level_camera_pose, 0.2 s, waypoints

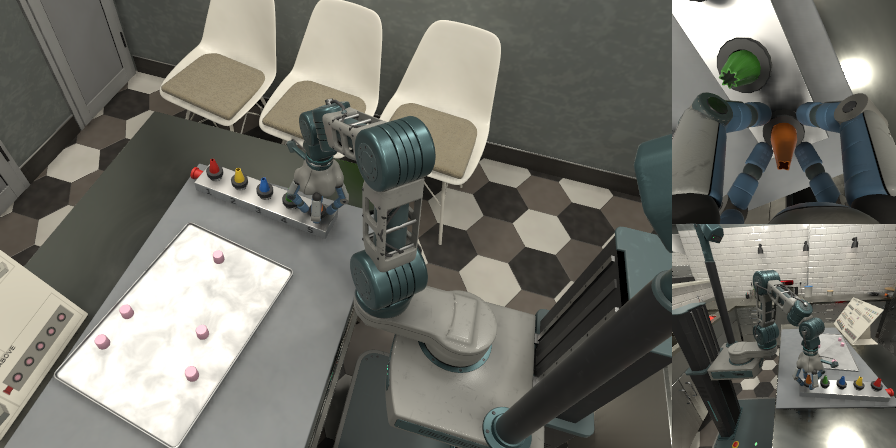R 5 922 749, 0 100 0, 100 0 -6, 41, tips 0 -30 157, 30 0 158, 0 30 157, -30 0 157. Base. Camera 993, 4 79 61, 100 -5 0
R501730437500600500600500494041t500500500i500500500m500500500r500500500 B500500500

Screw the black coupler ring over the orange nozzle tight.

R501728437500600500599500512053t500493500i508500500m500507500r493500500
